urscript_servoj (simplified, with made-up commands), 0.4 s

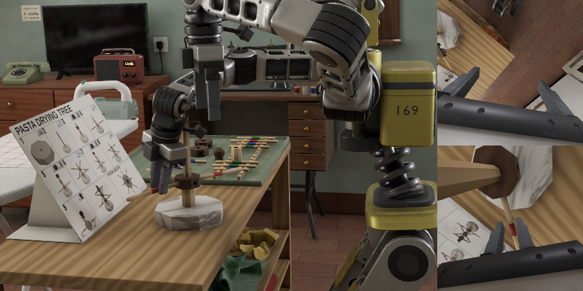R joints 93 -13 -101 62 -96 85 -158, 483 102 904, 22 -13 -97, -77 59 -25, 24. L joints 5 117 22 115 -53 101 -122, 300 345 1135, 0 0 -100, -42 91 0, 110. Torso joints 379. Base. Camera -19 1634 1391, 22 -95 -24, -98 -22 -4
right: servoj([1.6301, -0.2213, -1.7595, 1.0737, -1.6743, 1.4899, -2.7533])
right: rq_move(200)
left: servoj([0.0951, 2.0495, 0.3853, 2.0007, -0.9205, 1.7603, -2.1371])
left: rq_move(0)
set_torso([0.379])
set_base([0.000, 0.000, 0.0000])

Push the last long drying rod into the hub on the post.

right: servoj([1.6876, -0.2745, -1.7129, 1.0013, -1.6343, 1.5471, -2.7872])
set_base([0.000, 0.000, 0.0003])
